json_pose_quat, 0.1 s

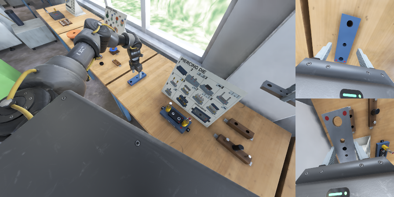R 627 -398 310, 0 0 -100, -95 33 0, 56. L 618 415 63, 0 0 -100, -30 -95 0, 78. Base. Camera 113 31 676, 46 25 -85, 48 -88 0
{"right": {"position": [0.627, -0.398, 0.310], "rotation": [0.001, -0.581, 0.814, 0.001], "gripper": 0.056}, "left": {"position": [0.618, 0.415, 0.063], "rotation": [0.001, 0.988, -0.153, 0.002], "gripper": 0.078}, "base": [0.000, 0.000, 0.000]}

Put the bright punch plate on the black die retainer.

{"right": {"position": [0.603, -0.353, 0.334], "rotation": [0.001, -0.584, 0.811, 0.001], "gripper": 0.046}, "left": {"position": [0.617, 0.416, 0.063]}}
